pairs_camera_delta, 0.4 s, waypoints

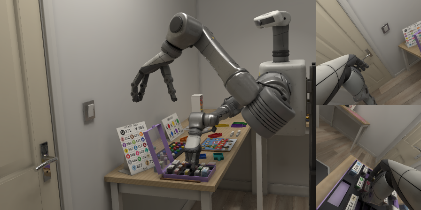R 178 294 1716, 6 99 16, -41 17 -90, 21, tips 14 26 134, 17 76 135, 7 49 68, -11 46 61. L -4 -25 1137, 6 99 16, 93 0 -38, 104, tips 9 10 133, 25 -112 135, 7 -113 135, -11 -113 131. Base. Camera 609, -6 -99 -16

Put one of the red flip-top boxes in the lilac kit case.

R: position x=-1 y=-14 z=-2 grip=+2 thumb thumb_x=+0 thumb_y=-3 thumb_z=+0 index index_x=+0 index_y=+0 index_z=+0 middle middle_x=+0 middle_y=-1 middle_z=+3 ring ring_x=+0 ring_y=-1 ring_z=+3 | L: position x=+0 y=+0 z=+0 | base forward=+0 left=+0 turn_left=+0.0
